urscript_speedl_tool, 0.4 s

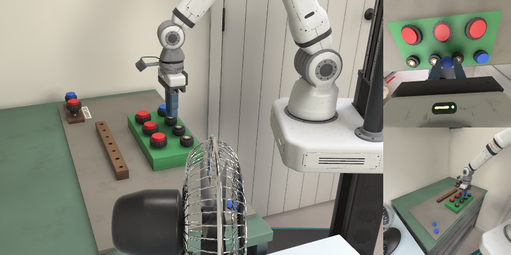R -54 544 1200, 0 100 -1, -36 1 93, 31. Camera 658, 0 45 89, 100 -1 0

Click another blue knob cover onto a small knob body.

speedl(in_tool([-0.015, 0.058, 0.033, 0.00, 0.00, 0.00]), a=5)
rq_move(212)
